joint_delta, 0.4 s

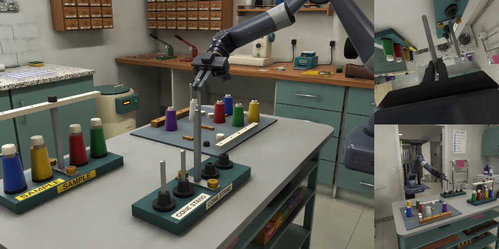R joints -15 48 66 63 70 73, 565 334 1058, -9 84 -53, -99 -11 0, 11. Torso joints 522. Base. Camera -32 1207 1274, 56 -77 -31, -81 -59 -1

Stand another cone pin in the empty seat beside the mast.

R401505485483556483490 B500500500
